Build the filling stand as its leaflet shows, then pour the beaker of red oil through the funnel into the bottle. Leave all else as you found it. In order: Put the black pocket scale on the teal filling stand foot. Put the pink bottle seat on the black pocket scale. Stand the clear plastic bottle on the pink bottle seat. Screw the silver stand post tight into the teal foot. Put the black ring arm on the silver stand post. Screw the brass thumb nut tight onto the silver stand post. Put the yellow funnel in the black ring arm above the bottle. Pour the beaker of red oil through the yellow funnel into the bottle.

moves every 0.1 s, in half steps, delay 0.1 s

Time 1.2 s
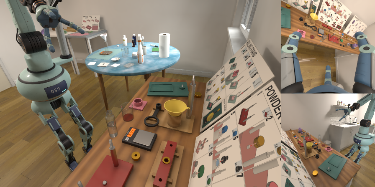C531 R423521410564550441438489423142t500418647i571541647m429541647e327451500

hold
B503500500
B512499501
B524498502
B535497503
B545497504
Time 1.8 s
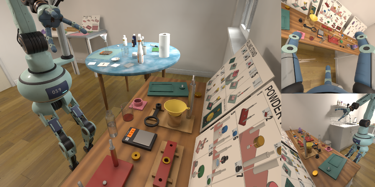C531 R428520406564550441438489423142t500418647i571541647m429541647e331451497

B554497504
B559496505
B563495505
B565495505
B565496505
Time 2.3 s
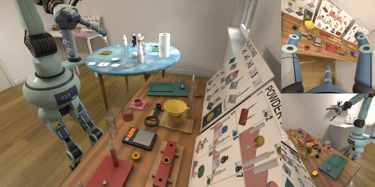C531 R454521387565550443439489421142t500418647i571541647m429541647e353451478

B562496505
B555496505
B549497504
B540497503
B531498503
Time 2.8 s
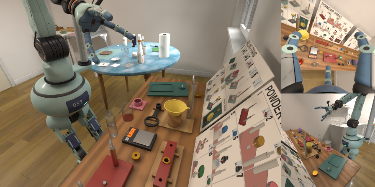C531 R480521369566550444441489420142t500418647i571541647m429541647e378451457

B519499502
hold
hold
hold
hold
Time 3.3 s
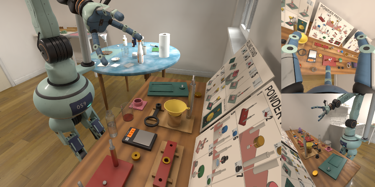C531 R485521366566550444441489420142t500418647i571541647m429541647e385451452

hold
hold
hold
hold
R503526479500500512500t500512500i490494500m510494500
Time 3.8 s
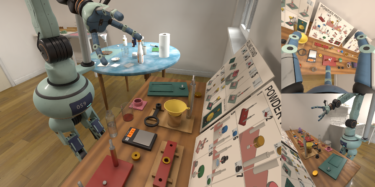C531 R485521366566550444441489420142t500418647i571541647m429541647e385451452

R505552456501500526500
R506574452504498533500t500511499i491495499m509495499
R505584461505494534500t500507499i491495499m509495499
R503588467507488535500t500506500i490495500m510495500
R506590471509486536500t500505500i490495500m510495500
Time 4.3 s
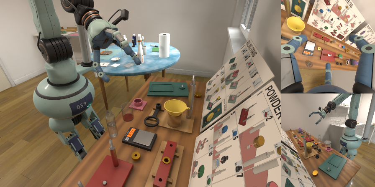C531 R486538356553567447448476418116t500433646i557533646m443533646e398450441

R510592476511482532500t500506500i495497500m505497500
R512594479510478530500t500507500i497498500m503498500
R518592483511474528500t500499500i496497500m504497500
R520592486512470526500t500506501i486492500m514492500
R522594490512468523500t500503500i500499500m500499500
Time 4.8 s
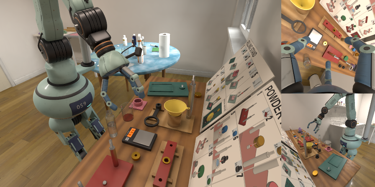C531 R489564351540585464473474407098t500440647i548528647m452528647e417455423

R525592494512468519500i503502500m497502500
R522584499510470515500i507504500m493504500
R515576502509472512500
R506560506507478509500
R499544506503486507500
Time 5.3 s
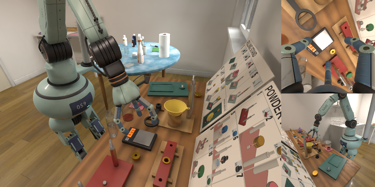C531 R494587351532593483504481402096t500444647i549528647m451528647e432466407

R497524505
R498508503502498501500
hold
R500498500
R501502498
R505518499
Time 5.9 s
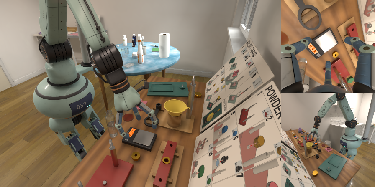C531 R494592352531594486509483402097t500444647i549528647m451528647e435469404

R508534498
R507540497
R505536499
R505532499
R505528499
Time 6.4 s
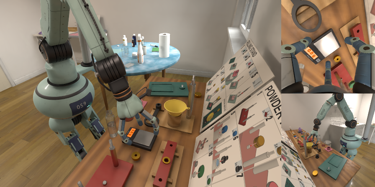C531 R495599351531594486509483402097t500444647i549528647m451528647e439473400

R503518499
hold
hold
hold
Rt500508500m507496500
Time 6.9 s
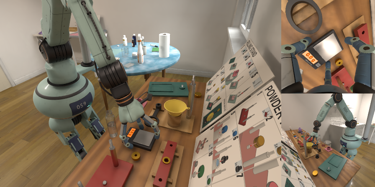C531 R496603351531594486509483402097t500444647i549528647m451528647e441476398

hold
Rt500506500
Rt500504500m505497500
Rt500506499m507495499
Rt500508499m509493499
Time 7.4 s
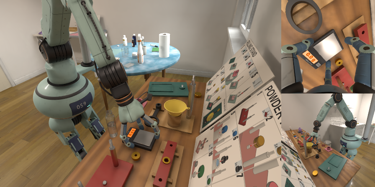C531 R496603351531594486509483402090t500449647i549528647m456526647e441476398

Rt500510499m509492499
Rt500510499m510490499
Rt500510499m510488499
hold
hold
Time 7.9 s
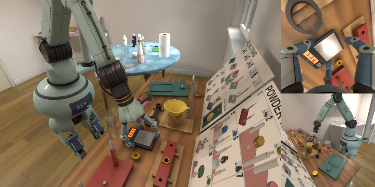C531 R496603351531594486509483402088t500451647i549528647m457527647e441476398

R500480500
R501456498498500499500
R507434497494500494500
R512418500492500490500
R506412520491500488500
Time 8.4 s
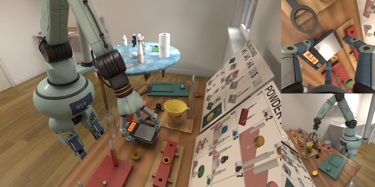C531 R497593350534593484508480402088t500451647i549528647m457527647e437471402

R497416545492500486500
R489428568495498485500
R484446584498498487500
R485462594499496490500
R488476598501494491500
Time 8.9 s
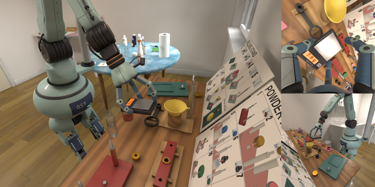C531 R496574367545587479506473404088t500451647i549528647m457527647e424458418

R494486604502492492500
R498492604501492494500
R505500604502490497500
R509506601503486499500
R516514598502484501500
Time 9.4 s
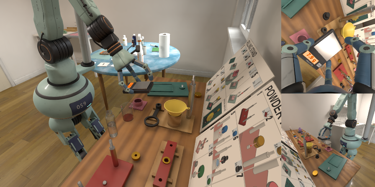C531 R495571395552584483512473404088t500451647i549528647m457527647e413453431

R522518599502484501500
R528524596502484504500
R536530592503484507500
R546536586502486508500
R553538579501490510500
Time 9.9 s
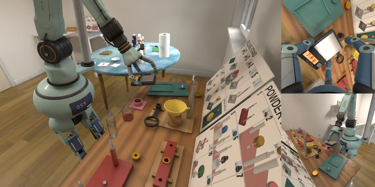C531 R503578421550586491526474407088t500451647i549528647m457527647e418454433

R564538569501492510500
R572540559501494510500
R572538548502498508500
R568536538503500507500
R553528525501502505500
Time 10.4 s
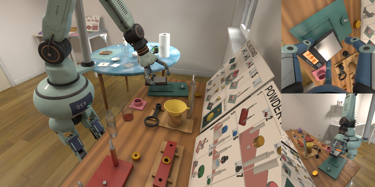C531 R520589437543590493533477408088t500451647i549528647m457527647e440462436

R539524517
R521512508
hold
hold
hold
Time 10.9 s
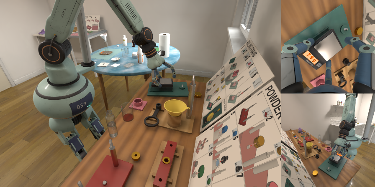C531 R527593441541591493533478408088t500451647i549528647m457527647e449468438

R496516502
R492530505500502500500
R493528503
R497520501
R498510499
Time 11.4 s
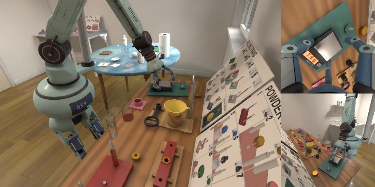C531 R526598441541591493532478408088t500451647i549528647m457527647e451470439

hold
hold
Rt500489500m492505500
Rt500482499m487507499
Rt500480498m487508499
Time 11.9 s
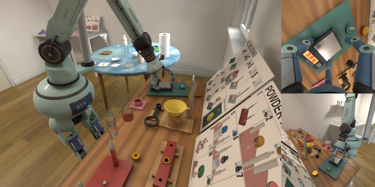C531 R526599441541591492532478408092t500446647i549528647m456528647e452470439

Rt500491499m492504499
Rt500504500m501499500
Rt500509501m504496500
Rt500508501
hold
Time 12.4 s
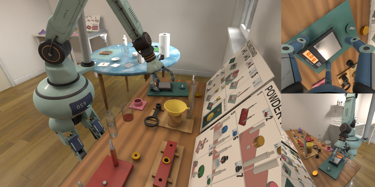C531 R526599441541591492532478408102t500439646i549528647m448531646e452470439

hold
R496472502t500509500i490494500m510494500
R492446502m511493500
R488438500499508497500t500508500i490495500m511494500
R487446494496516495500t500506500i496498500m504497500
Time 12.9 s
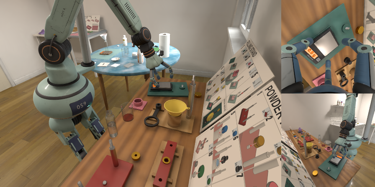C531 R525591441542591492531478408082t500449647i541523647m457525646e448467439

R480456486491524492500t500504500i498499500m504498500
R470464477488530488500t500504500
R458472465488538486500i496497499m504498500
R449478457486544485500t500509499i488493497m511493498
R439488447484550481500t500504499i495497499m504497499
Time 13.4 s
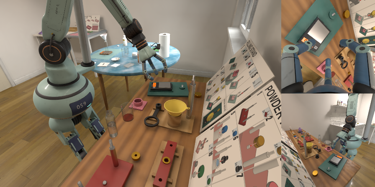C531 R517581434546585472502468405070t500455647i536521646m463522646e437460440

R428498441480556479500t500499500i503502501m497501501
R424512436478560478500t500497501
R426522437478560478500
R435536442480558479500
R446544454483550482500
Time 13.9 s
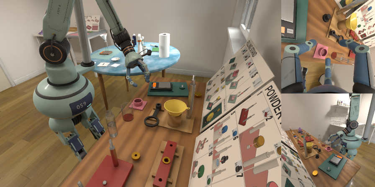C531 R497582417537568436448459425070t500457647i537521647m463521647e438461443

R464548471485540486500
R479546485487532490500
R491528495493518496500
R497510498
hold
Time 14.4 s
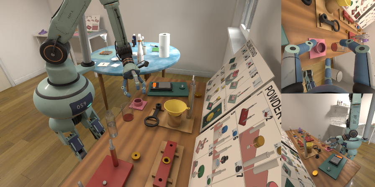C531 R491592411524557422426459447070t500457647i537521647m462521647e455472448

hold
R504518489
R507534476
R508538475
R505532480
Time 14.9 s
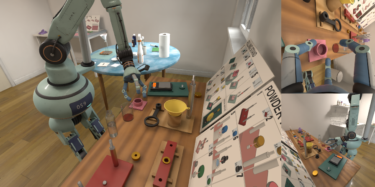C531 R491596407523558422426458447070t500457647i537521647m462521647e458475447

R502518489
R500506496
hold
hold
Rt500513500m510495500
hold
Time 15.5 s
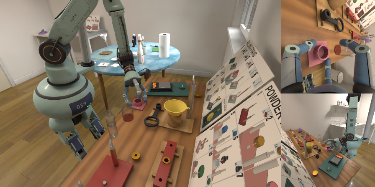C531 R492600405523558422426458447070t500457647i537521647m462521647e462479445

Rm510495500
hold
Rt500502499m505497499
Rt500503499m507495498
Rt500504499m508493497
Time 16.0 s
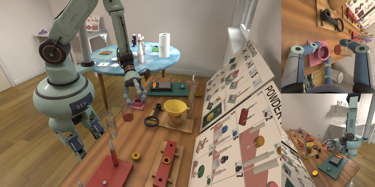C531 R492600405524558422426459447055t500469647i537521647m472517647e462479445

Rt500505498m509492496
Rt500506498m508491496
Rt500507498m507490496
hold
hold
